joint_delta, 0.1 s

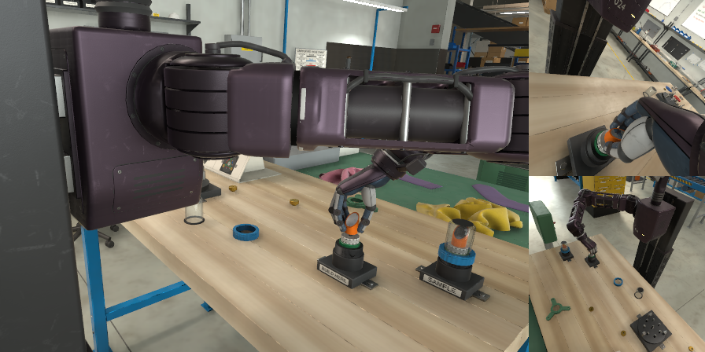R joints 92 49 -104 101 125 -72 -79, 399 -130 99, -6 -7 -100, -54 84 -2, 17, tips 12 24 104, 18 54 105, 3 54 105, -10 49 102, -23 50 91. Torso joints 687. Base. Camera -154 -488 380, 65 70 -29, 74 -67 4

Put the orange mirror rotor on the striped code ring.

R500502501498500497497485t501511497i500494498m500496499r500501500l500501500 B500500500
